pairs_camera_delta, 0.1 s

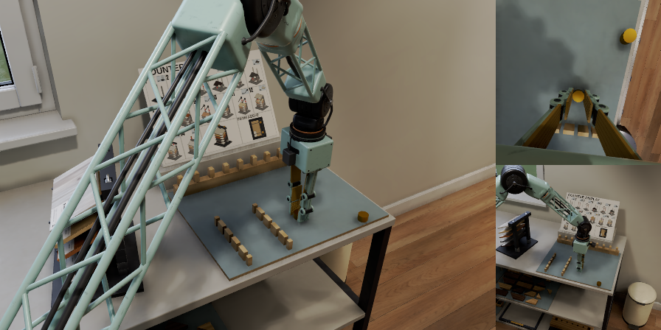R 143 126 1274, -2 85 53, 50 47 -73, 29. Base. Camera 809, 2 -85 -53

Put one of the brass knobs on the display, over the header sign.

position x=-3 y=-16 z=-10 rotation rx=+0.0 ry=-0.9 rz=-0.5 grip=-12 | base forward=+0 left=+0 turn_left=+0.0
